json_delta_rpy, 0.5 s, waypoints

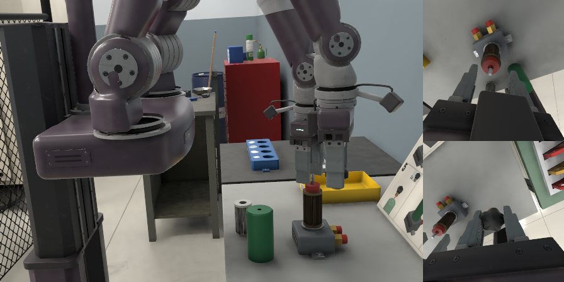R 406 -199 234, 1 0 -100, -34 -94 -1, 37. L 399 0 173, -1 1 -100, -58 -82 0, 56. Base. Camera 217 -947 496, -3 97 -24, 100 1 -6

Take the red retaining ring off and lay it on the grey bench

{"right": {"position": {"x": -0.7, "y": -0.2, "z": 0.4}, "grip": 0.28}, "left": {"position": {"x": 6.3, "y": 2.8, "z": -24.5}, "rotation": {"roll": 0.2, "pitch": -0.5, "yaw": 0.1}}, "base": {"forward": 0.0, "left": 0.1, "turn_left": 0.0}}
